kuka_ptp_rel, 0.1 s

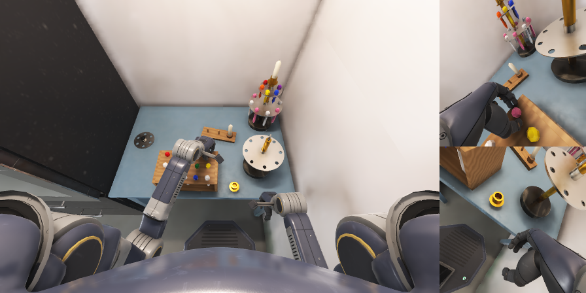R joints -4 -34 1 116 0 -69 4, 213 -190 63, -42 1 -91, 91 0 -42, 41, tips 15 19 124, 24 75 126, 7 74 125, -10 40 66, -22 39 60. L joints -7 4 -15 99 0 -65 3, 451 51 137, 0 -1 -100, -94 34 -1, 30, tips 15 -24 124, 24 -69 125, 6 -69 125, -10 -40 66, -21 -39 60. Torso joints 700. Base. Head 0 59. Camera 99 0 786, 52 0 -86, 0 -100 0

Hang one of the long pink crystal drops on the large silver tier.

R: GRIP(40.7)
L: GRIP(30.1)
